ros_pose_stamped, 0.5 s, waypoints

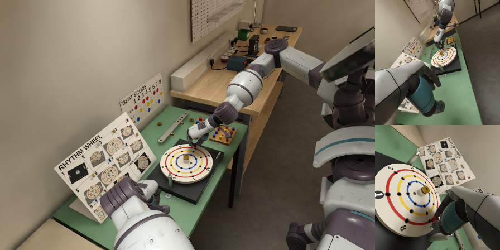R 680 -106 95, 28 -22 -93, 80 59 10, 1, tips 21 43 153, 24 74 155, 9 55 82. L 598 388 215, 1 0 -100, -42 91 0, 42, tips 22 -27 153, 34 -89 154, 9 -89 154. Base. Camera 246 748 923, 39 -70 -60, -89 -46 -4
right_pose: {position: {x: 0.6797, y: -0.1055, z: 0.0949}, orientation: {x: 0.449, y: 0.875, z: -0.036, w: 0.177}}
right_gripper: {position: 0.0014}
right_thumb: {thumb_x: 0.0207, thumb_y: 0.0426, thumb_z: 0.1531}
right_index: {index_x: 0.0243, index_y: 0.0735, index_z: 0.1551}
right_middle: {middle_x: 0.0086, middle_y: 0.0553, middle_z: 0.0823}
left_pose: {position: {x: 0.5976, y: 0.3876, z: 0.2148}, orientation: {x: -0.212, y: 0.977, z: 0.000, w: 0.006}}
left_gripper: {position: 0.0423}
left_thumb: {thumb_x: 0.0216, thumb_y: -0.0266, thumb_z: 0.1528}
left_index: {index_x: 0.0336, index_y: -0.0891, index_z: 0.1542}
left_middle: {middle_x: 0.0085, middle_y: -0.0894, middle_z: 0.1542}
base: {forward: 0.0000, left: 0.0000, turn_left: 0.000}

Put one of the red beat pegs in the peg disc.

right_pose: {position: {x: 0.6770, y: -0.1047, z: 0.0929}, orientation: {x: 0.449, y: 0.875, z: -0.036, w: 0.177}}
right_gripper: {position: 0.0000}
right_thumb: {thumb_x: 0.0210, thumb_y: 0.0467, thumb_z: 0.1521}
right_index: {index_x: 0.0240, index_y: 0.0695, index_z: 0.1540}
right_middle: {middle_x: 0.0086, middle_y: 0.0543, middle_z: 0.0832}
left_pose: {position: {x: 0.5971, y: 0.3877, z: 0.2150}, orientation: {x: -0.212, y: 0.977, z: 0.000, w: 0.006}}
left_thumb: {thumb_x: 0.0217, thumb_y: -0.0265, thumb_z: 0.1528}
left_index: {index_x: 0.0335, index_y: -0.0891, index_z: 0.1543}
left_middle: {middle_x: 0.0085, middle_y: -0.0900, middle_z: 0.1543}
base: {forward: 0.0002, left: 0.0002, turn_left: 0.000}
